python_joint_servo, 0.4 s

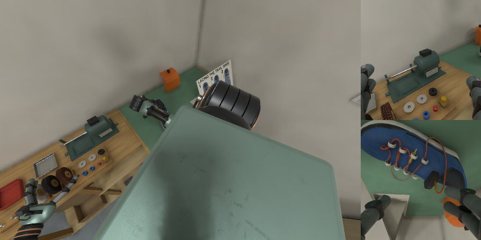R joints 9 14 92 -22 -101 0, 453 -456 986, -5 -58 -81, 99 -12 3, 75, tips 0 -52 146, 12 40 143, -12 39 142. L joints 5 12 87 86 -53 -1, 589 134 1075, 62 -76 -19, -78 -59 -20, 126, tips 0 75 145, 12 -74 147, -12 -74 147. Torso joints 901. Base. Head -62 57. Camera 86 -62 1649, 25 -48 -84, -89 -46 0
right.servo_j([0.150, 0.244, 1.608, -0.391, -1.771, 0.008])
right.gripper.move(0.075)
right.move_thumb(0.000, -0.052, 0.146)
right.move_index(0.012, 0.040, 0.143)
right.move_middle(-0.012, 0.039, 0.142)
left.servo_j([0.082, 0.206, 1.520, 1.508, -0.922, -0.021])
left.gripper.move(0.126)
left.move_thumb(0.000, 0.075, 0.145)
left.move_index(0.012, -0.074, 0.147)
left.move_middle(-0.012, -0.074, 0.147)
torso.move(0.901)
base.move(0.000, 0.000, 0.000)
head.move(-1.089, 0.998)

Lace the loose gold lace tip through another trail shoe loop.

right.servo_j([0.207, 0.195, 1.489, -0.492, -1.745, -0.745])
right.gripper.move(0.044)
right.move_thumb(0.000, -0.037, 0.135)
right.move_index(0.012, 0.023, 0.130)
right.move_middle(-0.012, 0.022, 0.130)
head.move(-1.087, 0.999)
